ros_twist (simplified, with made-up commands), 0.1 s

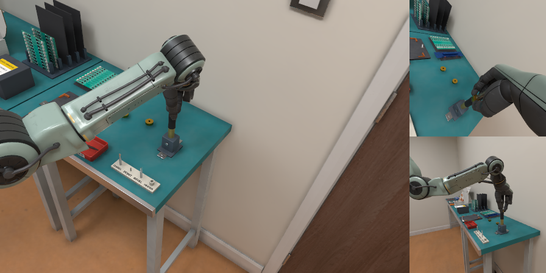R 614 -299 150, 0 1 -100, 98 19 0, 9, tips 15 41 148, 31 69 149, 8 69 149, -13 50 71. Camera -31 -483 702, 72 10 -69, 25 -96 13

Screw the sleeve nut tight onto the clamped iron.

twist: {linear: {x: 0.000, y: 0.000, z: 0.000}, angular: {x: -0.05, y: 0.04, z: -1.26}}
gripper: {position: 0.000}
thumb: {thumb_x: 0.018, thumb_y: 0.001, thumb_z: -0.006}
index: {index_x: 0.000, index_y: 0.000, index_z: 0.000}
middle: {middle_x: 0.000, middle_y: 0.000, middle_z: 0.000}
ring: {ring_x: 0.000, ring_y: 0.008, ring_z: -0.013}
